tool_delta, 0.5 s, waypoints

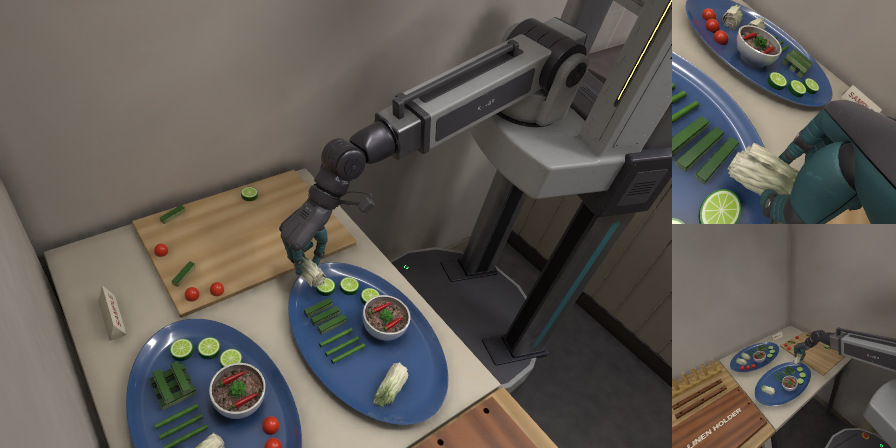R 15 798 695, 11 99 -8, -77 3 -64, 9, tips 15 26 122, 15 68 123, 7 32 75, -8 28 67, -16 30 59. Base. Camera 879, 7 70 72, 100 -9 0

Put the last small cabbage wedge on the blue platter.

R586515511510498425491t501511497i501492499m500500495r499500496l500501499 B500500500
